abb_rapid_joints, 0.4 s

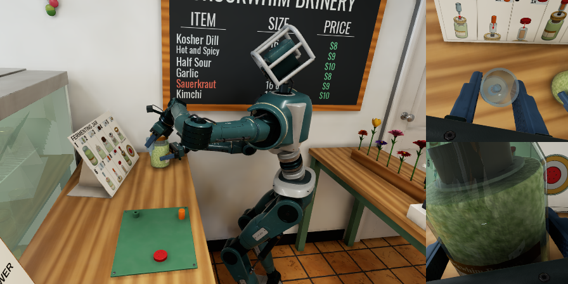R joints 30 -2 -33 69 -110 24 -56, 605 107 862, 62 78 -14, 78 -62 0, 100. L joints 105 68 -99 119 -115 75 66, 504 310 1016, 57 11 -81, 19 -98 0, 35. Torso joints 367. Base. Camera -183 1214 1454, 37 -86 -36, -91 -42 5
T_ROB_R: MoveAbsJ [29.9,-2.0,-33.1,68.9,-109.5,24.0,-56.3], vmax, fine, tool0;
T_ROB_R: g_MoveTo 99.6;
T_ROB_L: MoveAbsJ [105.3,67.6,-99.3,119.2,-114.7,75.4,65.8], vmax, fine, tool0;
T_ROB_L: g_MoveTo 35.0;
Set_torso [367.1];
Set_base [0.0,0.0,0.0];

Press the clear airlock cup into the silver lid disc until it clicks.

T_ROB_R: MoveAbsJ [30.0,-2.0,-33.2,68.6,-109.6,24.1,-56.4], vmax, fine, tool0;
T_ROB_R: g_MoveTo 89.6;
T_ROB_L: MoveAbsJ [104.7,53.5,-95.2,111.9,-110.1,74.9,62.4], vmax, fine, tool0;
T_ROB_L: g_MoveTo 0.0;
Set_base [-0.1,0.1,0.0];
